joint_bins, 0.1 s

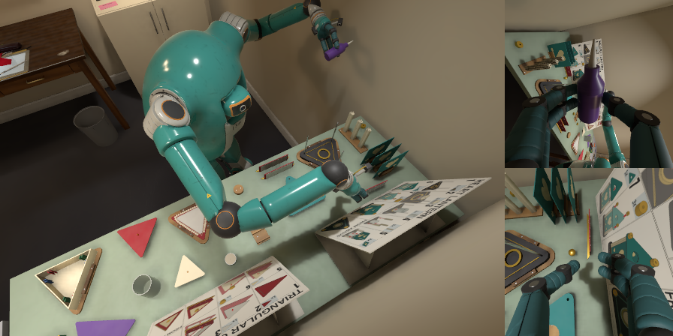R joints 68 49 -45 91 71 -65 91, 606 -107 124, 39 43 -82, 74 -67 0, 26, tips 0 -22 146, 12 21 147, -12 21 147. L joints -4 58 40 121 -62 60 -50, 398 340 301, 63 -74 -24, 2 -29 96, 31, tips 0 26 145, 12 -22 147, -12 -22 147. Torso joints 465. Base. Camera 473 -588 886, -24 48 -85, 92 38 -5

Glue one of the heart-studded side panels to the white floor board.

134 115 125 109 125 131 123 53 128 128 128 128 128 128 128 128 128 128 128 128 128 128 128 128 32 128 128 128 128 129 128 128 127 128 128 128 128 128
